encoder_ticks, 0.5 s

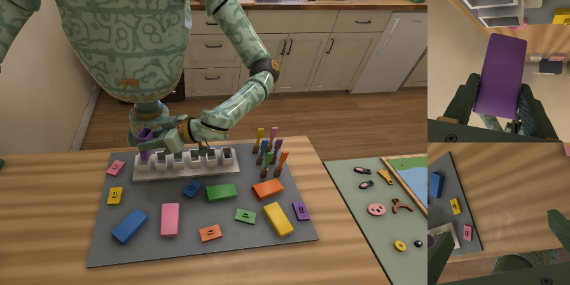R joints 26 38 0 122 118 -138 90, 428 -278 246, 30 37 -88, 0 -92 -39, 110. L joints 31 41 -43 99 131 -81 119, 381 92 146, -18 -88 -45, 96 -26 13, 45. Torso joints 425. Base. Camera 850 251 626, -69 4 -72, 1 100 4
2339,2479,2049,3433,3391,475,3071,110,2400,2519,1561,3177,3536,1132,3407,45,425,0,0,2048

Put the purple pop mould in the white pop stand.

2340,2479,2048,3433,3390,474,3071,110,2132,2504,1716,3272,3473,1435,3246,40,425,0,0,2048
